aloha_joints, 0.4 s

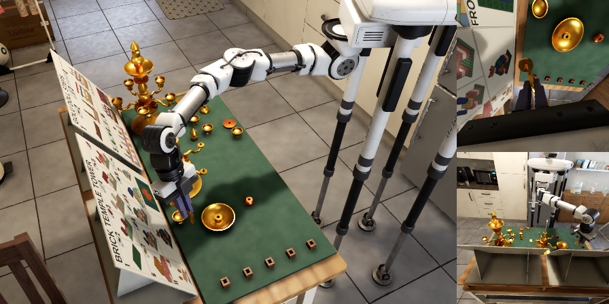R joints -18 100 -98 48 -60 86 105, 699 498 212, -22 20 -96, -65 -76 -1, 9. Torso joints 671. Base. Camera 577 1128 1058, 1 -71 -71, -100 -1 -1
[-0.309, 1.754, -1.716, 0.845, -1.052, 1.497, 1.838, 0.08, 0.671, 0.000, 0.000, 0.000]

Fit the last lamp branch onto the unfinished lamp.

[-0.334, 1.790, -1.700, 0.576, -1.062, 1.746, 1.376, 0.00, 0.671, 0.000, 0.000, 0.000]
